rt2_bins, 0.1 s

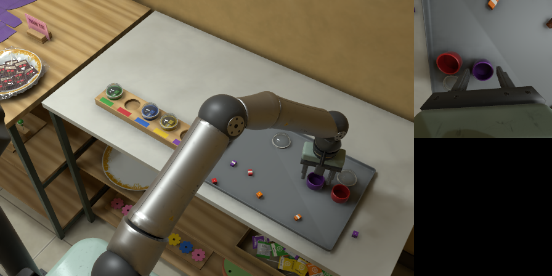R 632 -200 39, 0 0 -100, -31 95 0, 61. Base. Camera -213 -367 1181, 54 34 -77, 55 -84 1

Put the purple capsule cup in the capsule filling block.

0 128 128 126 128 128 128 113 128 128 128
